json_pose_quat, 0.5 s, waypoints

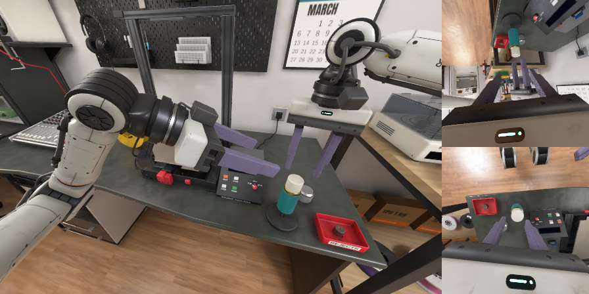R 485 -119 947, -1 1 -100, 24 97 1, 54. L 410 -2 1020, 40 -78 -48, 89 45 0, 80. Base. Camera 156 20 1200, 81 19 -55, 22 -97 0
{"right": {"position": [0.485, -0.119, 0.947], "rotation": [0.003, -0.122, -0.993, -0.003], "gripper": 0.054}, "left": {"position": [0.410, -0.002, 1.020], "rotation": [0.435, 0.451, 0.732, -0.267], "gripper": 0.080}, "base": [0.000, 0.000, 0.000]}

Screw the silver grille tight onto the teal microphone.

{"right": {"position": [0.546, -0.176, 0.903], "rotation": [0.000, -0.032, -0.999, -0.002], "gripper": 0.072}, "left": {"rotation": [0.435, 0.452, 0.732, -0.267]}}
